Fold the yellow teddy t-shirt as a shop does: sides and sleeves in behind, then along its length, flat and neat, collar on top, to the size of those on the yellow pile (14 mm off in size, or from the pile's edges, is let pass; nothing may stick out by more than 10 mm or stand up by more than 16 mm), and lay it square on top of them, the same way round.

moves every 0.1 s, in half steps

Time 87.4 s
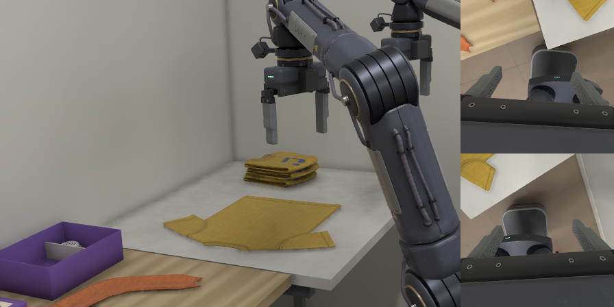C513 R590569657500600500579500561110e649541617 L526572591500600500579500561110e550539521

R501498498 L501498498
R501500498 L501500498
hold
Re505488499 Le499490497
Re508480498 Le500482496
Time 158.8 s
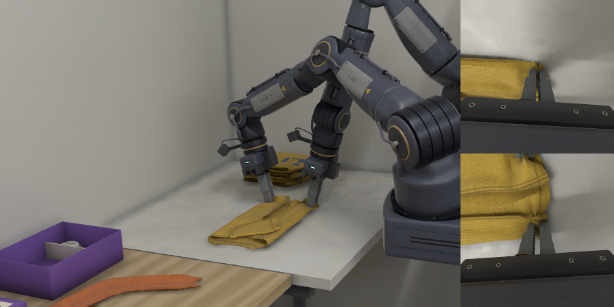C513 R542641704478597512548500588007e580510696 L517640715523596488547500588003e555549674

hold
R500502493
L505508499
R500504493
hold
hold
hold
hold
hold
R500502493
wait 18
R499500490499498502500 L505506496503502499500
R499498490498498503500 L505504496508502498500
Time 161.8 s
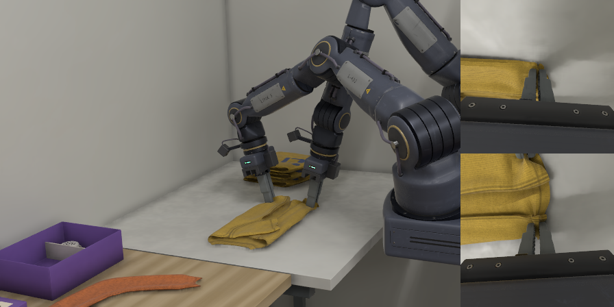C513 R541640704477597512548500588007e581510696 L517641715523597488547499588003e555548674

R500496488 L503500495512500495500
R500494493497500501500 L501498494513500494500
R498492492496500502500 L500496493511500493500
R499490495 L500492493513500494500
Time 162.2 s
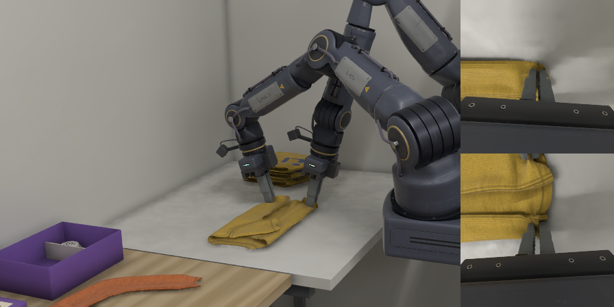C513 R541639702476596510547503588007e582509696 L517640715527596496548490587003e553545672

R499490495497500501500 L500490493513500494500
R499492495497500501500 L499490495513500494500
R500492496496500502500 L500492496511500493500
R501494494 L500492496510500494500
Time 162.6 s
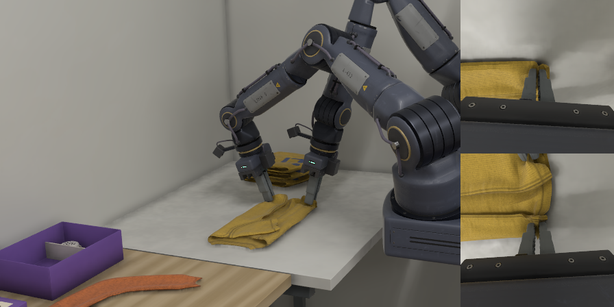C513 R540638701475596508547505588007e583508699 L517638714532595504547480586003e550541669

hold
hold
R501498498
hold
hold
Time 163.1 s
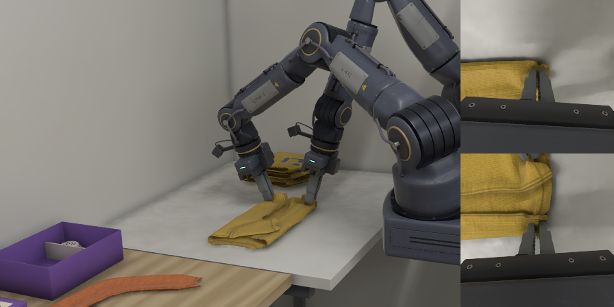C513 R540637701474596508547505588007e584508699 L517638713533594507547478586003e549540668

Re499504518
Re500506532
Re502508545
Re504510553
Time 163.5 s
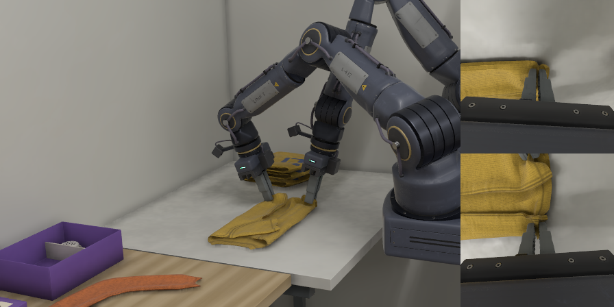C513 R540637701474596508547505588007e584508704 L517638713533594507547478586003e549540668

Re504514560
Re504518565
Re507524568
R501500498e507528571
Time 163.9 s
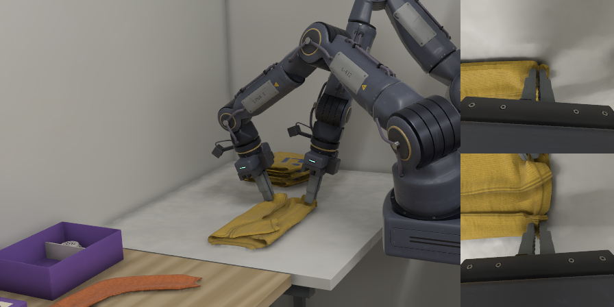C513 R540637701474596508547505588007e586511717 L517638713533594507547478586003e549540668

Re507534571
Re507538571
Re507542571
Re508542562
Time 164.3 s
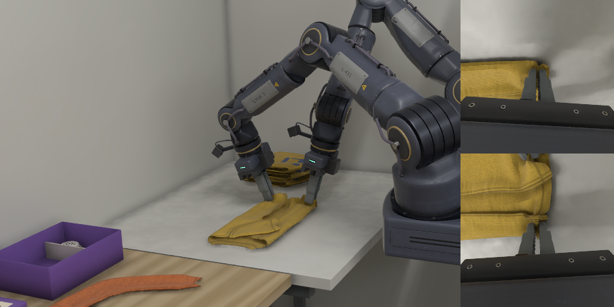C513 R540637701474596508547505588007e588519732 L517638714533594507547478586003e549540668

hold
hold
hold
hold
hold
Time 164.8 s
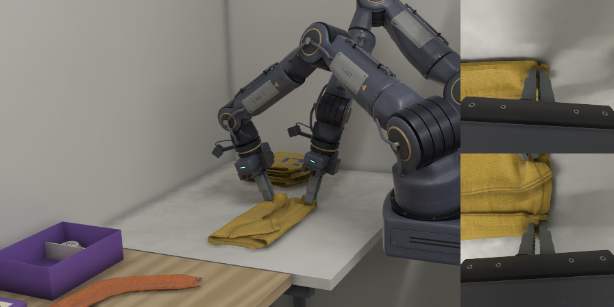C513 R540637701474596508547505588007e589522736 L517638713533594507547478586003e549540668

Le485500494
Le476496486
Le473494480
Le476496482
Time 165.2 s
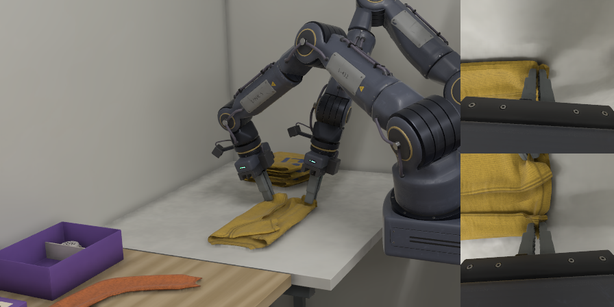C513 R540637701474596508547505588007e588522736 L517638714533594506547478586003e546539665

hold
hold
L501500498
hold
hold
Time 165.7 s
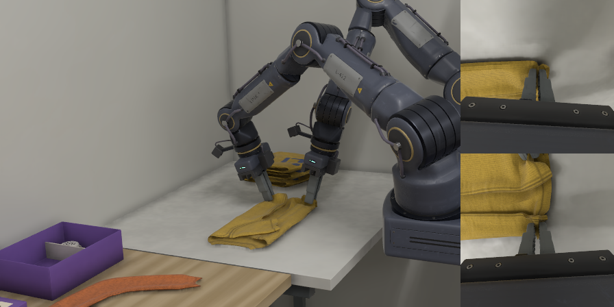C513 R540637701474596508547505588007e588522736 L517638714533594507547478586003e544538664

R499490495 L500488493504498498500
R495480488501502498500 L497478489507498495500
R493474484 L495472485510500494500
R494474483 L493472484510500494500
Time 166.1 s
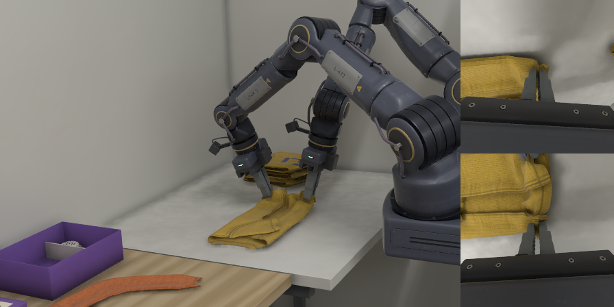C513 R539634699475597508548505588007e589520734 L516634712536593511546472585003e542535661

R494474483503500499500 L492472482510500494500
R492472482 L493472480510500494500
R491472479504500498500 L491470479510500494500
R490472478504500498500 L491472476510500494500
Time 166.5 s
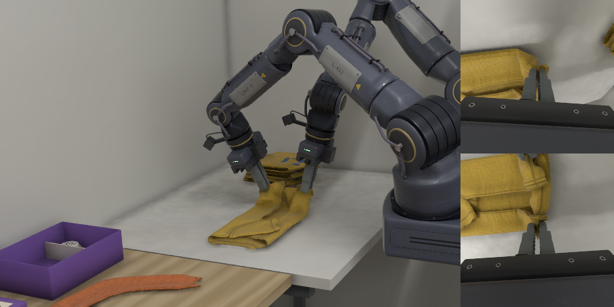C513 R537628695476597510548502588007e589518732 L514628708539590518544464582003e539530655

R489474475504500498500e490498490 L489472475510500494500
R487476474504500498500e488500489 L488472472510500494500
R487474470505500499500e485500482 L488472472510500494500
R487474467506500497500 L487474470510500494500
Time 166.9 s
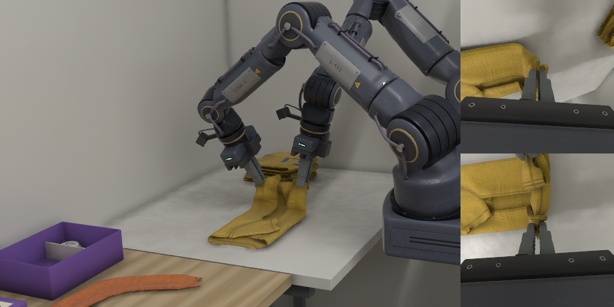C513 R534623690478597514548499588007e587517729 L511623702543587525542457580003e536526648

R483472465506500497500 L485472466512500495500
R482472464509500496500 L483472462512500495500
R481474461510500494500 L482472459510500494500
R482476459510500494500 L480474458508500493500
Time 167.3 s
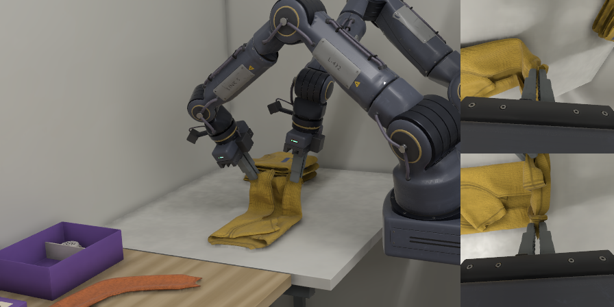C513 R530617682482596520547491588006e583517722 L507617695546583531541449576003e533523640

R480478458512500495500 L480478458510500494500
R480482458512500495500 L482484459509500496500
R480488458513500494500 L483488458509500496500
R483494465510500494500 L484494463507500495500
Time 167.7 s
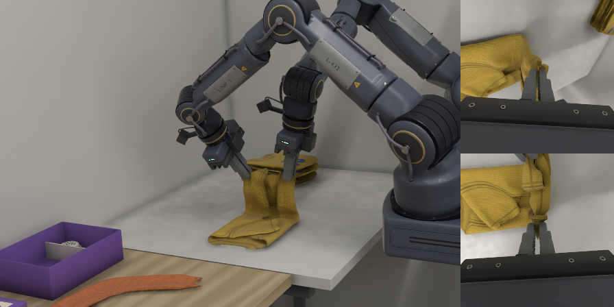C513 R526614674486595528547482586006e576518712 L503614686549579537539443572003e529521633

R491498476506500497500 L488496477
hold
hold
hold
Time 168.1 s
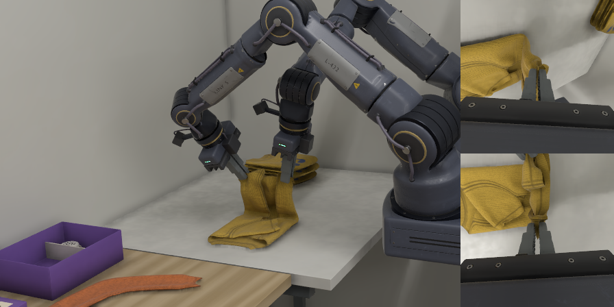C513 R525614672487595530547480586006e573520708 L502614684549578537538442572003e527522631

hold
L503498499
R498500492503500499500 L499500490503500499500
R490504478509498496500 L492504477505500499500
R485508466513498494500e466530455 L485510466506500497500
